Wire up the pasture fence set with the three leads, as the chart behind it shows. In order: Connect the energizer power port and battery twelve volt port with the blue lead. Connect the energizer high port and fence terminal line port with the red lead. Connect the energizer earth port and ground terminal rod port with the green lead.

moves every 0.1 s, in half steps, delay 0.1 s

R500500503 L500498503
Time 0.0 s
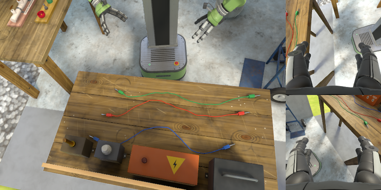C564 R430725473558559444435491424126t518426647i518574647m482574647r482426647e459704547 L547726450435576492522529593126t518574647i518426647m482426647r482574647e553693523

B502501500
L499500501 B508502498
B516505496
R500500494 B524508495
B532510493
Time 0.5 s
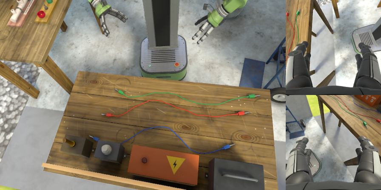C564 R431725470558558443435491425126t518426647i518574647m482574647r482426647e460704544 L547725447435576492523530593126t518574647i518426647m482426647r482574647e554693520

B539512492
B545514490
B549515489
L501500499 B553516488
B556517488
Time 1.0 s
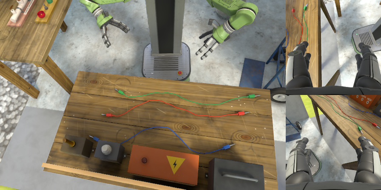C564 R435725447555559441432491427126t518426647i518574647m482574647r482426647e465704523 L550726420435575494526529592126t518574647i518426647m482426647r482574647e559693496

B559518487
B560518487
B560518487
B559518487
B557517487
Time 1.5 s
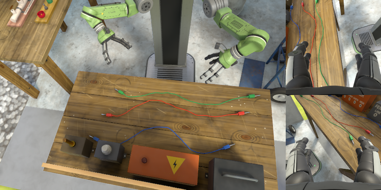C564 R438726418553559439429491430126t518426647i518574647m482574647r482426647e472704492 L552726385434575498530529591126t518574647i518426647m482426647r482574647e565693460

B553516488
B549515490
B544514491
B538512492
B531510493
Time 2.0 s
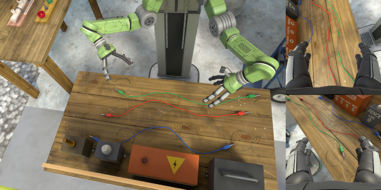C564 R440726393550559437426491433126t518426647i518574647m482574647r482426647e477704465 L552726355434575500534529589126t518574647i518426647m482426647r482574647e568693429

B524507494
B516505496
B508502498
hold
hold
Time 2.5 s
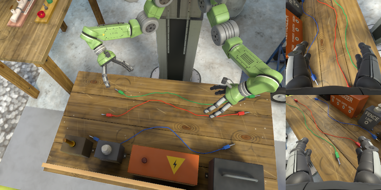C564 R440726384549559436425491435126t518426647i518574647m482574647r482426647e479704453 L552726344434575502535529589126t518574647i518426647m482426647r482574647e569693416

hold
hold
hold
hold
hold
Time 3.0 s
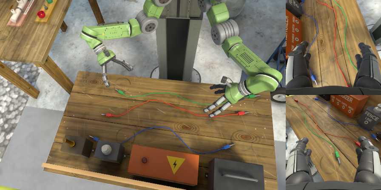C564 R440725384549559436425491435126t518426647i518574647m482574647r482426647e479704454 L551726345434575501535529589126t518574647i518426647m482426647r482574647e569693416

hold
hold
hold
hold
hold
hold
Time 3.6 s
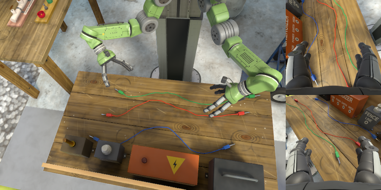C564 R440725384549559436425491435126t518426647i518574647m482574647r482426647e479704453 L551726345434576501535529589126t518574647i518426647m482426647r482574647e569693416

hold
hold
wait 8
R498498496499502499500t500503500i500497500m500497500r500503500 L500500500499504499500t500497500i500504500m500504500r500496500
R495498488496506499500t500509500i500491500m500491500r500509500 L498500496497510494500t500491500i500509500m500509500r500491500
R492498476491510498500t500512500i500488500m500488500r500512500e501504501 L498500490494518489500t500488500i500512500m500512500r500488500e500496479
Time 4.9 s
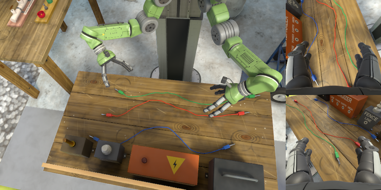C564 R439725383549558435424491436126t518428647i518571647m482571647r482429647e478704453 L551726345435576502538529588126t518572647i518429647m482429647r482571647e569693416

R490498467488514495500t500510500i500489500m500489500r500511500 L496502486491526486500t500490500i500511500m500511500r500489500e500496473
R486498455484518494500t500507500i500490500m500490500r500511500e501510501 L495502482488530484500t500493500i500511500m500511500r500489500e498490469
R485496448481520494500t500505500i500489500m500489500r500511500 L496502480488532484500t500494500i500511500m500511500r500489500
R483496447480522493500t500505500i500489500m500489500r500511500 L496502480489532482500t500495500i500511500m500511500r500489500
R483498447480522493500t500506500i500489500m500489500r500511500e504508504 L496502483489532482500t500494500i500511499m500511499r500489499e493486472
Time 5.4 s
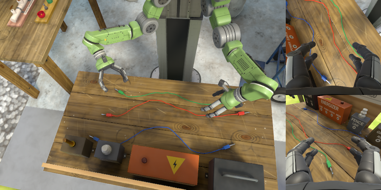C564 R436725371541546421415488449094t518443647i518553647m482553647r482447647e478707454 L551727340448585510563530572094t518557647i518447647m482447647r482553647e569690409

R484498446480522493500t500507500i500489495m500489495r500511495 L496500483491532483500t500493499i500511494m500511494r500489494
R484496446480524493500t500508500i500489491m500489491r500511491 L496502483492534485500t500492499i500512489m500512489r500488489
R499496501500500500500t500509499i500488485m500488485r500512485 L500498503500500500500t500491499i500513486m500513486r500487486
Rt500509495i500489488m500489488r500511488 L501498501t500491495i500511490m500511490r500489490
Rt500509491i500490493m500490493r500510493 Lt500491491i500510494m500510494r500490494
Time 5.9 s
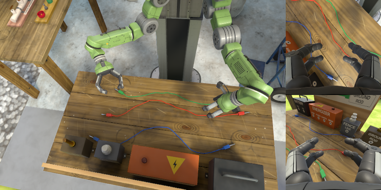C564 R433724365535539415411487457063t518455646i518534635m482534635r482467635e478708455 L550728338456589514574528561062t518545646i518467634m482467634r482533634e568687404

Rt500509489i500495498m500495498r500505498 Lt500490488i500502498m500502498r500498498
Rt500511488i500496499m500496499r500504499 Lt500489489i500504499m500504499r500496499
Rt500510493i500496500m500496500r500503500 L500498503t500491494i500503500m500503500r500497500
Rt500508496 Lt500492497
Rt500499501i500495498m500495498r500505498 Lt500501501i500505498m500505498r500495498
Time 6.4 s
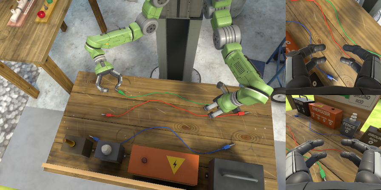C564 R433724364535539415411487457037t518472631i518525631m482525631r482475631e478708455 L550728338456589514574528562038t518528631i518475631m482475631r482525631e568687404

R499500501499502499500t500502499i500499499m500499499r500501499 Lt500497500i500501500m500501500r500499500
R493500493497504500500t500506497i500492497m500492497r500508497 L499498499499504499500t500494497i500508497m500508497r500492497
R483500480497506500500t500512494i500486494m500486494r500513494 L498500496497512494500t500488494i500514494m500514494r500486494
R467500459496508499500t500501500i500503501m500503501r500498501 L498502490495520490500t500499500i500498501m500498501r500502501
R450500444493514499500 L495502488494526489500
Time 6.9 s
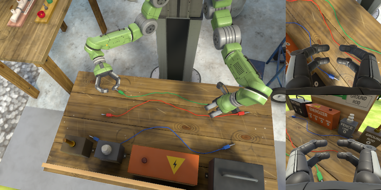C564 R431724361533537413409487460017t518481627i518514626m482514626r482485626e477709454 L551728337459590515578526557017t518519628i518486626m482486626r482514626e567686403

R436500440491520498500 L495502485494530486500t500505503
R430500440487526496500 L495502485494534486500
R426502444486530498500t500500501 L496502483494534486500
R422500446486532498500 L496502483494534486500
R422500449484534497500 L498502485496534486500
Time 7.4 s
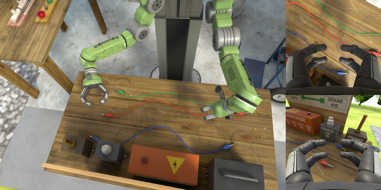C564 R412725344515528405403486481032t518476630i518524630m482524630r482477630e466712449 L550729332476595520594518529032t518524631i518477630m482477630r482523630e565681397

R424500453484534497500 L496502486496534486500
R426502463484534497500 L495502485496534486500
R429504477486534495500 L495504485498534487500
R433506491486534495500 L498502485498534487500
R435504500486534498500e497504497 L499502486498534487500e482500478
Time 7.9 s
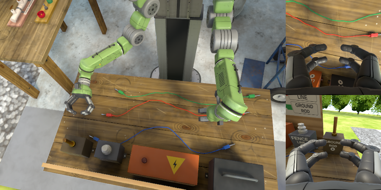C564 R391725333486514402401490512032t518476631i518524630m482524630r482477630e460715443 L549731328495597523600506496032t518524631i518477630m482477630r482523630e560676391

R437504505486534498500e494508495 L496502486501536487500
R438504503484534497500 L496504486501536487500
R439504502484532497500e495506493 L496504486501534487500e481498480
R444504503487532496500e494498492 L496504486502534489500e479504481
R456502498490534496500e495496493 L496502486504534487500e479506481
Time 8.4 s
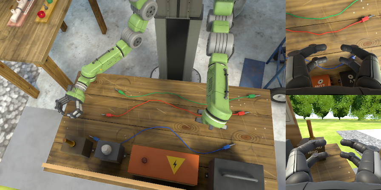C564 R373726333458502409409497542032t518476631i518524630m482524630r482477630e457717441 L549732323514596522593494464032t518524631i518477630m482477630r482523630e555675386

R471500493493536499500e497496492 L496502486504534487500e478506483
R485500489497536500500 L498504485504534487500
R496502486500534500500 L499504486505534488500
R503498484501534499500e500514479 L498504487506534487500e480506487
R513500485503530497500e502488477 L496504486506534487500e480514490
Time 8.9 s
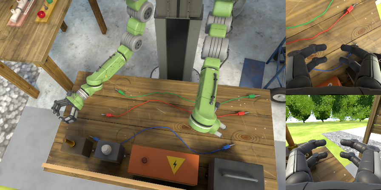C564 R366727331432499427427500568032t518476631i518524630m482524630r482477630e457720437 L548733318532593519575487435032t518524631i518477630m482477630r482523630e550675381

R533502487504522496500e501490487 L496504486506534487500e480512490
R556514491509514490500e505502494 L499504489506534487500e481508491
R577516492512504484500e510504501 L498502487508534485500e481510491
R592518491515498481500e512502508 L498502487509532487500e480510490
R597520491517496481500 L498504487509532487500
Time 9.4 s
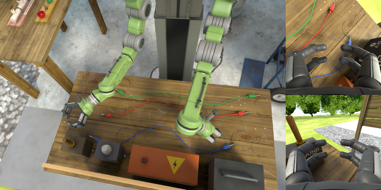C564 R380730327423512437437500578032t518476631i518524630m482524630r482477630e460719436 L547734314550586513549485414032t518524631i518477630m482477630r482523630e544678379

R597522491517496481500 L498506487511532485500
R596522489516496479500 L496504483512532487500e481508488
R593522490515496481500 L498504482515532489500e484508485
R587520490515496484500 L499506480515530492500e486504482
R577516492513498485500 L498506482514524494500e486502482
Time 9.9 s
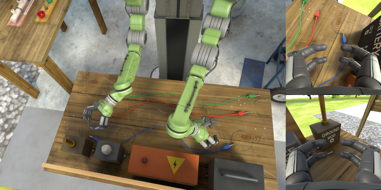C564 R406737324429534438434500575032t518476631i518524630m482524630r482477630e464717439 L547735309562578506519493402032t518524631i518477630m482477630r482523630e539680376

R556510494509498487500 L498504487512518495500e489502485
R534506498505498491500 L498500493508512497500
R514500499
R504498501501500499500
L503498503
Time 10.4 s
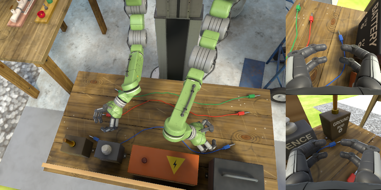C564 R417740323433544440433500574032t518476631i518524630m482524630r482477630e465716438 L546736306566575505507500400032t518524631i518477630m482477630r482523630e537680373

hold
hold
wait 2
R500498503
L502496504
hold
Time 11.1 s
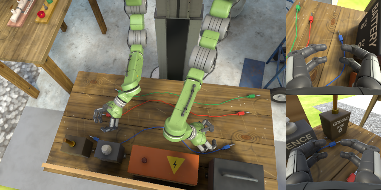C564 R417740323433544440433500575032t518476631i518524630m482524630r482477630e465716437 L546736306565575505507500400032t518524631i518477630m482477630r482523630e537680373

L502498504
hold
R500498503
Lm500507503r500493503
hold
Lm500507503r500493503
Lm500503503r500497503
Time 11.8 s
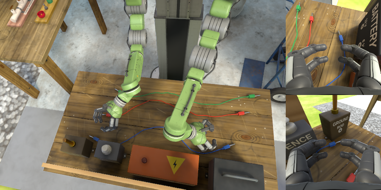C564 R417740323433544440433500575032t518476631i518524630m482524630r482477630e465716438 L546736306565575505507500400032t518524631i518477630m482481633r482519633e537680373

Lm500500504r500500504
Lm500498504r500502504
Lm500497504r500503504
Lm500496504r500504504
Lm500496504r500504504
Lm500496504r500504504
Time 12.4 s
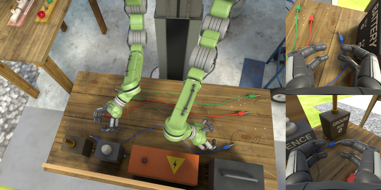C564 R417740323433544440433500575032t518476631i518524630m482524630r482477630e465716438 L546736306565575505507500400032t518524631i518477630m482479641r482521641e537680373

Lm500495504r500505504
Lm500495503r500505503
Lm500495503r500505503
Rm500493503r500507503
Rr500498504
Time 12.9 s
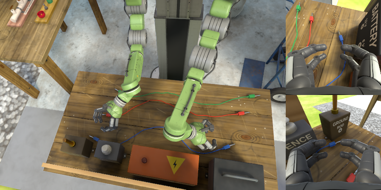C564 R417740323433544440433500575032t518476631i518524630m482524630r482477630e465716438 L546736306565575505507500400032t518524631i518477630m482472646r482528646e537680373

Rm500493503r500493504
Rm500496503r500490504
Rm500499504r500492504
Rm500501504r500494504
Rm500503504r500494503
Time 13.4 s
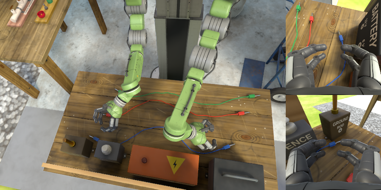C564 R417740323433544440433500575032t518477631i518524630m482517637r482469637e465716438 L546736306565575505507500400032t518524631i518477630m482470647r482530647e537680373

Rm500504504r500494503
Rm500504504r500494503
Rm500504504r500495503
Rm500505504r500495503
Rm500505503r500495502
